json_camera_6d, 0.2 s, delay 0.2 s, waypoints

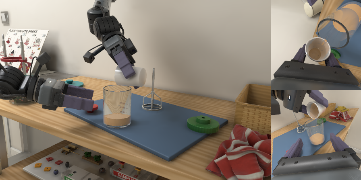R -129 25 636, 95 21 24, 18 25 -95, 94. L -5 -32 612, 40 77 -50, 34 38 86, 58. Base. Camera 275, 3 -97 -25
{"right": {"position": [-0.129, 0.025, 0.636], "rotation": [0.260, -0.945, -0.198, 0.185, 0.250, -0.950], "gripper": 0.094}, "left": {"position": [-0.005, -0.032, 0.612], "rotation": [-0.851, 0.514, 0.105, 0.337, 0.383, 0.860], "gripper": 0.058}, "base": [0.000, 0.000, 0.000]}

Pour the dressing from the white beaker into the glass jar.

{"right": {"position": [-0.129, 0.026, 0.636], "rotation": [0.264, -0.941, -0.210, 0.183, 0.263, -0.947], "gripper": 0.094}, "left": {"position": [0.013, -0.024, 0.622], "rotation": [-0.928, 0.262, -0.263, -0.165, 0.345, 0.924], "gripper": 0.047}, "base": [0.000, 0.000, 0.000]}
